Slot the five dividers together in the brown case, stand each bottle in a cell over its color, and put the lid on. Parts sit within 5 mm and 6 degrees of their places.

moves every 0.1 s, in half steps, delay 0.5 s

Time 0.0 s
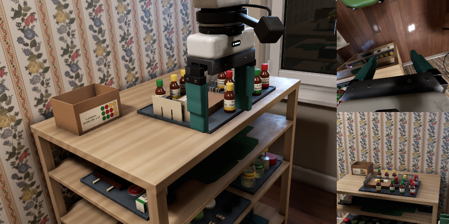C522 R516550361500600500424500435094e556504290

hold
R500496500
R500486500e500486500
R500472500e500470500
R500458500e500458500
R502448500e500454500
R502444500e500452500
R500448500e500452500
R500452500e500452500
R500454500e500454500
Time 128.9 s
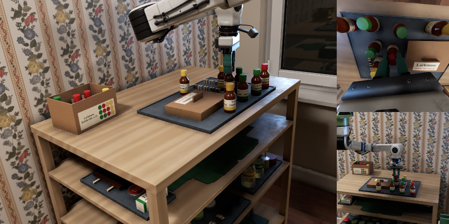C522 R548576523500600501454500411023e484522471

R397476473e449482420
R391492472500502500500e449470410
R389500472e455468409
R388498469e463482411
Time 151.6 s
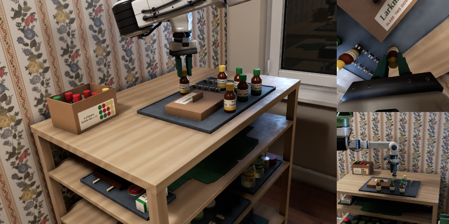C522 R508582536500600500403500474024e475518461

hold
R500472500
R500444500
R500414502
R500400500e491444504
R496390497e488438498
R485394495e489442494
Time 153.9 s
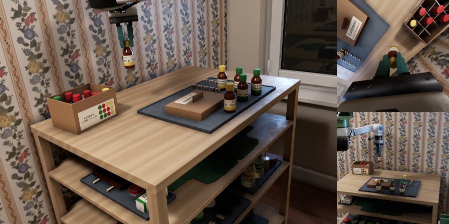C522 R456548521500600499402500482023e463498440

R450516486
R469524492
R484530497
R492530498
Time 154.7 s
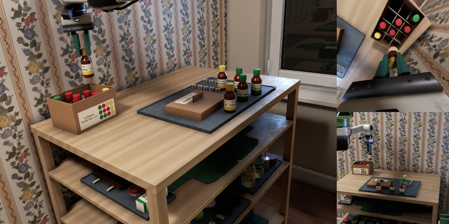C522 R423551512501600500401501487023e463498440

hold
hold
hold
R502518498
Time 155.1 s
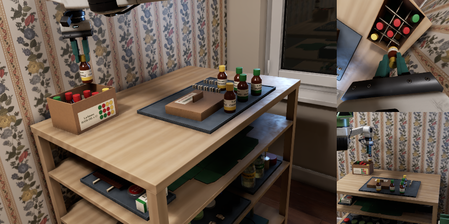C522 R422555511500600500401500487023e464500440

R502536498500500502500
R502548500e500516500
R501544504e503518505
R499542504e505522505
R500540502e503520507
R500548500
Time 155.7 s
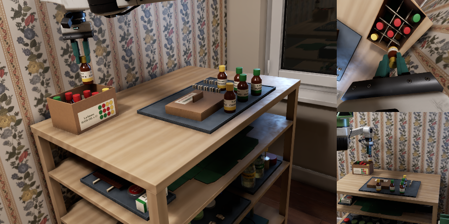C522 R422558511500600500401500487023e464501440

R500556500
R500556498
R500548498
R500536500
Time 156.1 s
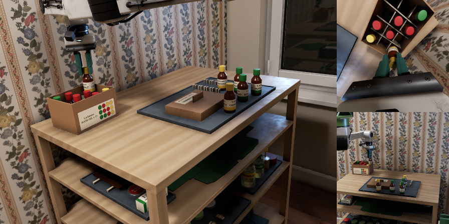C522 R422567512500600500401500487023e464505441

R500524500
R500510500
hold
hold
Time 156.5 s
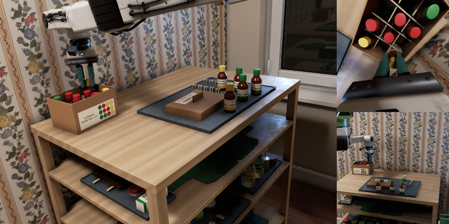C522 R422579512500600500401500487023e465511442

R502500500500500500510
R502500500500500500505
hold
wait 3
R500498500
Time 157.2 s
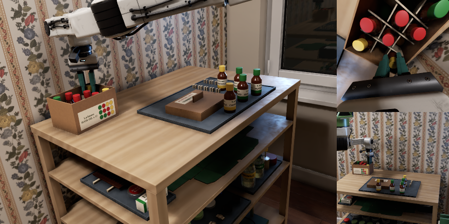C522 R422583512499600500401499487023e466514442

hold
hold
R500472500
R504442501
R522416502e485454481
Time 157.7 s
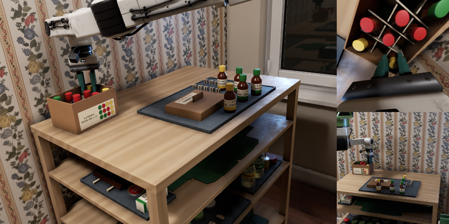C522 R422583512500600500401500487028e466514442

R549412508500500498514
R583438513
R613476518
R628500522
R631502520e500512498
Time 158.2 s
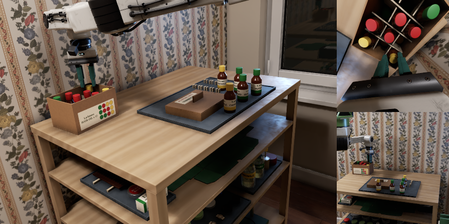C522 R423576512499600500401499487028e465512442

R631502520e503508507
R631500520e505508517
R632502522e508512530
R630502522e511508539
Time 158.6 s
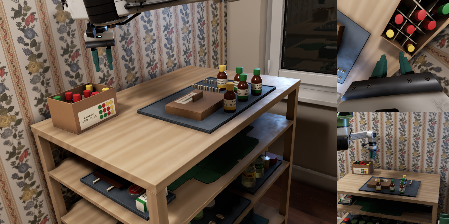C522 R441565515500600500401500487039e463506436

R630500522
R631500520
R631500520
R628500522
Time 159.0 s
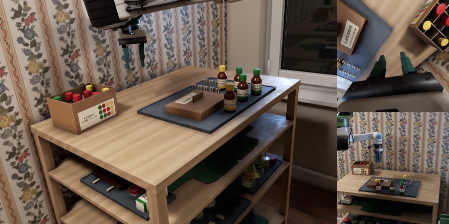C522 R468565519500600500401500487042e463508436

R628500522e531502571
R628500522
R629498520
R629500520
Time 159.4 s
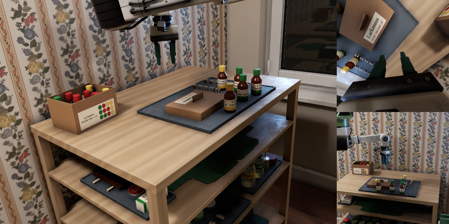C522 R496566524500600500401500487042e466510445

R629500520
R624500521500502500500e564500580
R603502516e558496567
R577506513500500500500
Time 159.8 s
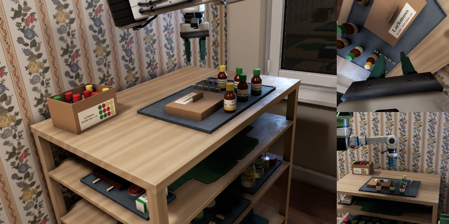C522 R522566528500600500401500487042e473512460

R553516509
R536524505
R520530502
R510532502
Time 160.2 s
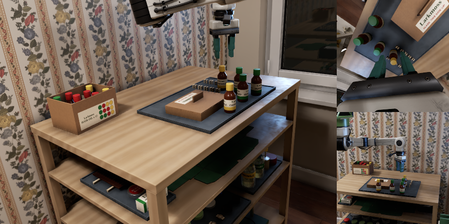C522 R549566532499600500401499488042e485513477

R504522501
hold
hold
hold
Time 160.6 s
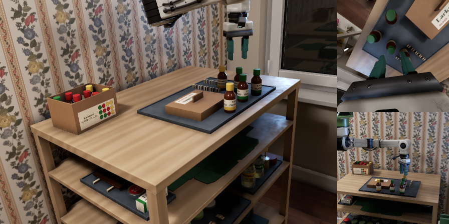C522 R559570534500600500401499487042e493515484

hold
R500516502
R499532504
R499542504
R500538502e501514496
R500522500
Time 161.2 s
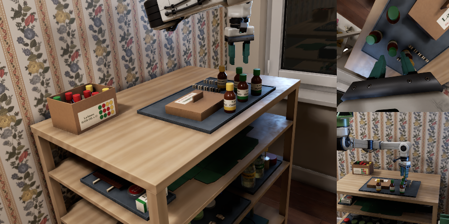C522 R560573534500600500401500487042e494518485

R500506500
hold
R500500500500500498460
R500500500500500498460
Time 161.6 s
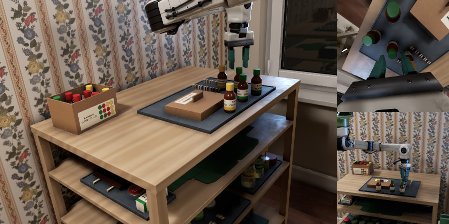C522 R560579535500600500401500487042e495521484

R500500498500500500460
hold
R500500500
R500500500500500500466
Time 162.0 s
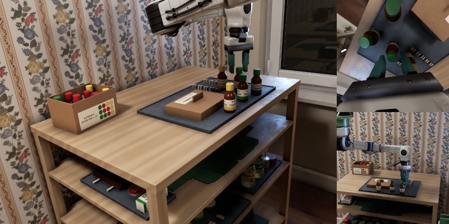C522 R559582535500600500401500487042e495521484

hold
hold
hold
hold
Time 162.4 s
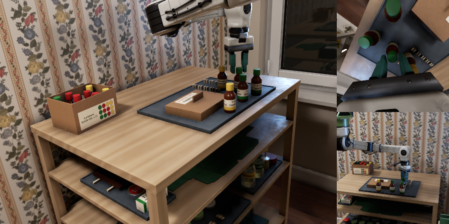C522 R560582535500600500401500487029e495522484

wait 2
R500472500
R500440500
R500410500
R498396500e494442511
R493388496e489438506
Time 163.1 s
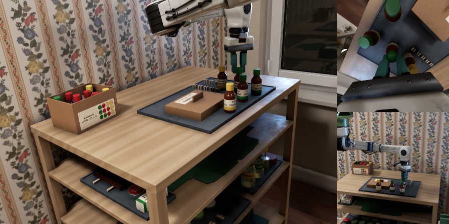C522 R559582535500600500401500488023e495522484

R481394492e482442496
R451418480e464454475
R423446468e438444445
R404474460e429460427
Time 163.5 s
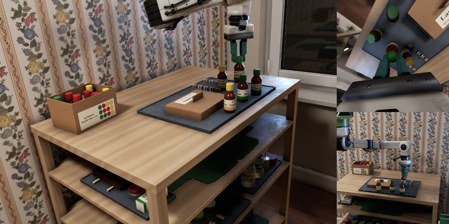C522 R559569535500600500401500487023e494517485

R398490459e433482419
R396500459e438502414
R396500459e446502414
R398498457e452502413
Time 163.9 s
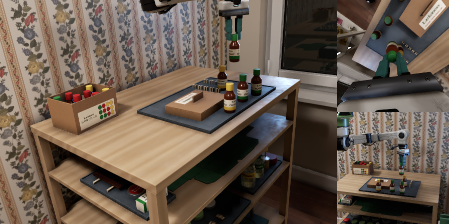C522 R552550532500600500401500487023e490505483

R398500457e457504410
R396500457e462504407
R396498459e469498412
R396498459
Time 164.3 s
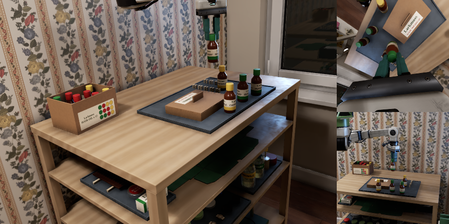C522 R531548523500600500401500488023e475500467

R396498459
R396498457
R396500457e489496424
R396500459e492496427
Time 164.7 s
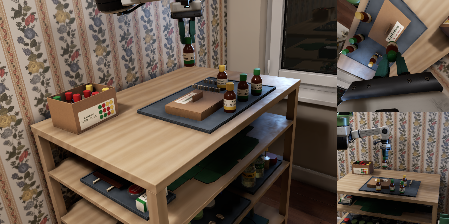C522 R509548514501600500401501488023e466501448

R396498459
R398500459e499514445
R398498457e501522453
R398498457e502516460
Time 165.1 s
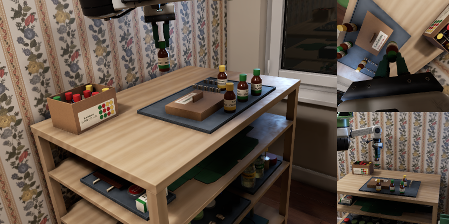C522 R488548506501600500401501488023e462502430

R396498457e503512466
R396498459e503510474
R398500459e502504480
R398500459
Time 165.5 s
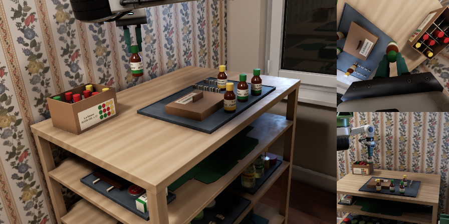C522 R466548497501600500401501488023e461502417

R400500460
R415500467e500498500
R434504475
R454514483
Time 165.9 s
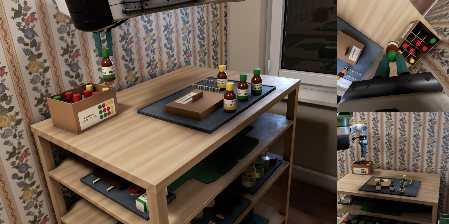C522 R444548488501600500401501488023e461506410

R470522488
R483530495
R490530498
R498520500
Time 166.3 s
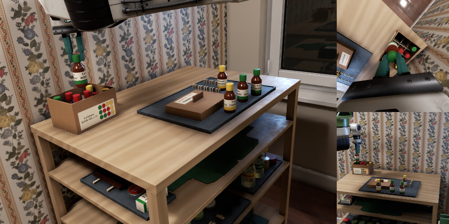C522 R425548480501600500401501487023e461505408

hold
hold
R500498500
hold
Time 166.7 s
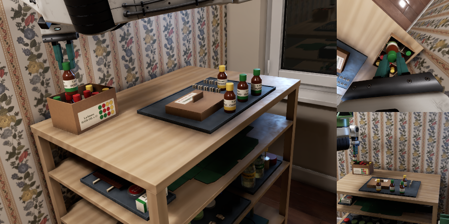C522 R419553478500600500401500488023e461507408

hold
R502516500
R502536500502498500500
R501548496
R501546494
R501542496
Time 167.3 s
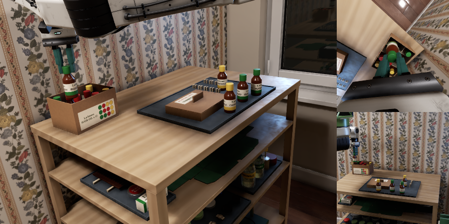C522 R418555478500600500401500487023e462508408

R500540500
R500548500e504518501
R500556500
R500556498
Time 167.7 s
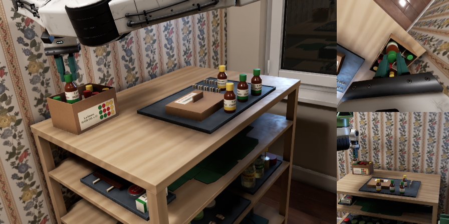C522 R419563477500600501401500487023e462512408

R500548500
R500534500
R500522500
R500510500
